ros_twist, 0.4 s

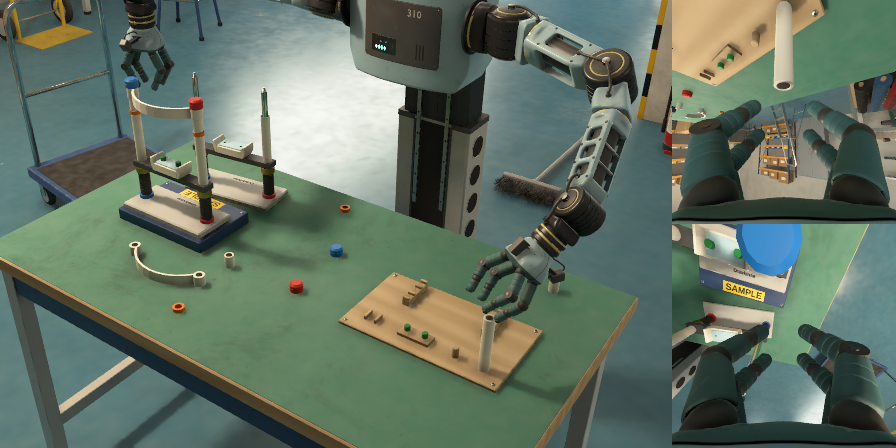R 429 -499 1051, 0 0 -100, 29 -96 0, 29, tips 18 -23 131, 19 23 131, -19 23 131, -19 -22 131. L 559 466 910, 57 -43 -70, 60 80 0, 47, tips 18 31 131, 19 -32 131, -19 -30 131, -19 31 131. Base. Camera 1662 934 1787, -69 -50 -52, -59 81 0

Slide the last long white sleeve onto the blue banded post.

right_twist: {linear: {x: 0.000, y: 0.000, z: 0.000}, angular: {x: 0.00, y: 0.00, z: 0.00}}
right_gripper: {position: 0.030}
right_thumb: {thumb_x: 0.000, thumb_y: 0.000, thumb_z: 0.000}
right_index: {index_x: 0.000, index_y: 0.000, index_z: 0.000}
right_middle: {middle_x: 0.000, middle_y: 0.000, middle_z: 0.000}
right_ring: {ring_x: 0.000, ring_y: 0.000, ring_z: 0.000}
left_twist: {linear: {x: -0.002, y: -0.003, z: -0.050}, angular: {x: 0.00, y: 0.02, z: 0.00}}
left_gripper: {position: 0.038}
left_thumb: {thumb_x: 0.000, thumb_y: -0.013, thumb_z: 0.000}
left_index: {index_x: 0.000, index_y: 0.013, index_z: 0.000}
left_middle: {middle_x: 0.000, middle_y: 0.016, middle_z: 0.000}
left_ring: {ring_x: 0.000, ring_y: -0.013, ring_z: 0.000}
cmd_vel: {linear: {x: 0.000, y: 0.000}, angular: {z: 0.000}}
